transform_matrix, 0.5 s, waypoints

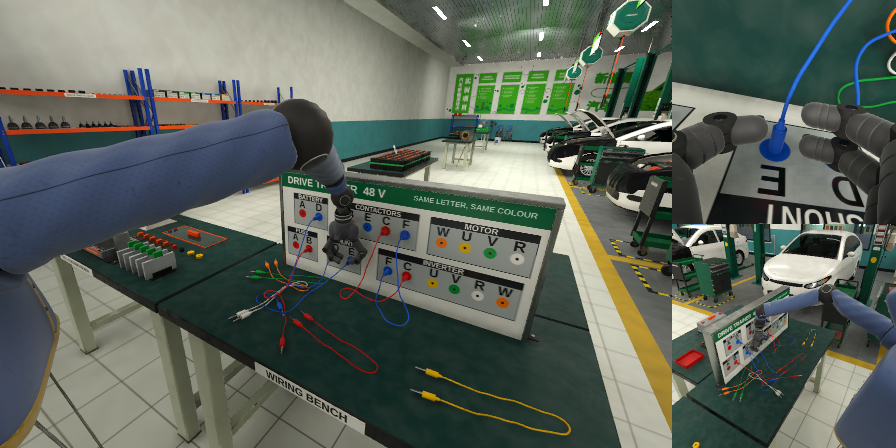R 971 127 125, 14 9 -99, -55 84 -1, 26, tips 0 -25 159, 15 23 160, -15 24 160. Base. Camera 371 -688 642, 53 78 -34, 83 -56 1
matrix: -0.826 -0.545 0.141 0.971 -0.539 0.838 0.086 0.127 -0.165 -0.005 -0.986 0.125; gripper: 0.026; thumb: 0.000 -0.025 0.159; index: 0.015 0.023 0.160; middle: -0.015 0.024 0.160
base: 0.000 0.000 0.000

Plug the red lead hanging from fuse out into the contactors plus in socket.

matrix: -0.309 -0.950 0.051 0.903 -0.937 0.314 0.153 0.098 -0.161 -0.001 -0.987 0.174; gripper: 0.025; thumb: 0.000 -0.024 0.158; middle: -0.015 0.022 0.160
